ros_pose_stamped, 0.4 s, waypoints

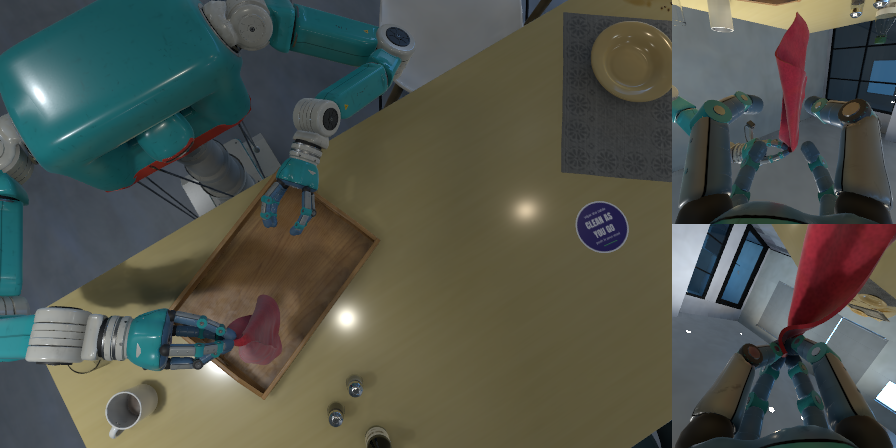R 574 -28 447, 56 79 -26, -75 61 26, 0, tips 0 -6 124, 8 0 123, 0 8 127, -6 0 125. L 437 127 274, 65 -74 -17, 45 55 -70, 55, tips 0 34 123, 34 0 123, 0 -34 123, -34 0 123. Camera 603 154 1106, -14 7 -99, 52 85 -1
right_pose: {position: {x: 0.5738, y: -0.0277, z: 0.4472}, orientation: {x: -0.268, y: 0.747, z: 0.351, w: 0.497}}
right_gripper: {position: 0.0002}
right_thumb: {thumb_x: 0.0000, thumb_y: -0.0055, thumb_z: 0.1239}
right_index: {index_x: 0.0076, index_y: 0.0000, index_z: 0.1234}
right_middle: {middle_x: 0.0000, middle_y: 0.0081, middle_z: 0.1273}
right_ring: {ring_x: -0.0061, ring_y: 0.0000, ring_z: 0.1245}
left_pose: {position: {x: 0.4368, y: 0.1274, z: 0.2744}, orientation: {x: 0.024, y: 0.763, z: -0.472, w: 0.440}}
left_gripper: {position: 0.0551}
left_thumb: {thumb_x: 0.0000, thumb_y: 0.0341, thumb_z: 0.1231}
left_index: {index_x: 0.0343, index_y: 0.0000, index_z: 0.1229}
left_middle: {middle_x: 0.0000, middle_y: -0.0344, middle_z: 0.1230}
left_ring: {ring_x: -0.0342, ring_y: 0.0000, ring_z: 0.1226}

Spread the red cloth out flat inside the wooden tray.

right_pose: {position: {x: 0.5737, y: -0.0276, z: 0.4475}, orientation: {x: -0.268, y: 0.747, z: 0.350, w: 0.497}}
right_gripper: {position: 0.0000}
right_thumb: {thumb_x: 0.0000, thumb_y: 0.0232, thumb_z: 0.0996}
right_index: {index_x: -0.0307, index_y: 0.0000, index_z: 0.0872}
right_middle: {middle_x: 0.0000, middle_y: -0.0371, middle_z: 0.0830}
right_ring: {ring_x: 0.0327, ring_y: 0.0000, ring_z: 0.0858}
left_pose: {position: {x: 0.4367, y: 0.1273, z: 0.2744}, orientation: {x: 0.024, y: 0.763, z: -0.472, w: 0.440}}
left_gripper: {position: 0.0550}
left_thumb: {thumb_x: 0.0000, thumb_y: 0.0341, thumb_z: 0.1232}
left_index: {index_x: 0.0347, index_y: 0.0000, index_z: 0.1229}
left_middle: {middle_x: 0.0000, middle_y: -0.0343, middle_z: 0.1230}
left_ring: {ring_x: -0.0341, ring_y: 0.0000, ring_z: 0.1226}
